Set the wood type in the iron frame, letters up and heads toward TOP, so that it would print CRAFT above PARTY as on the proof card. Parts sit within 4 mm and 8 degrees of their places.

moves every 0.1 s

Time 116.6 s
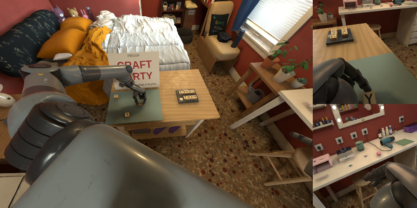C557 R635588266539565565583506444096t517487622i529606623m506607625r482607621e599494191 L474650352500585448401491486012t516475623i525436625m506456572r487460564e407561316 E527558

L500489500t502488497m500500497r500500497
L506481501501498501500m500500497
L517475502503496505500m500500497r500500497
L531475504504493508500e503481507
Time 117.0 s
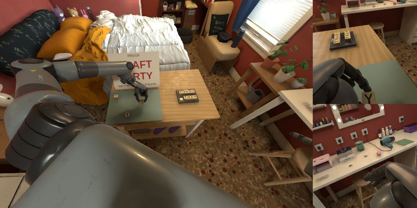C557 R635588266539565565583506444096t517487622i529606623m506607625r482607621e599494191 L477643352498586449402488483011t516474623i525436625m506456569r487460561e405556316 E527558

L543480506504489509500m500500497r500500497
L549487508504484509500
L548492508503481507500
L543495507502479505500m500499498r500499499
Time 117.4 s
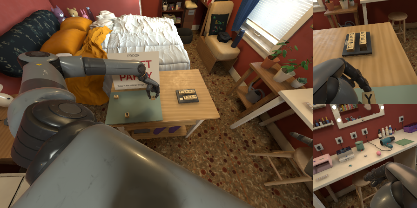C557 R635588266539565565582506444096t517487622i529606623m506607625r482607621e598494191 L496637356498588453411477461011t516474623i525436625m506456566r487460558e410553321 E527558

L539498506501477502500
L536500505501476500500
L532501504501477499500m500499499r500499499
L529501504502477498500
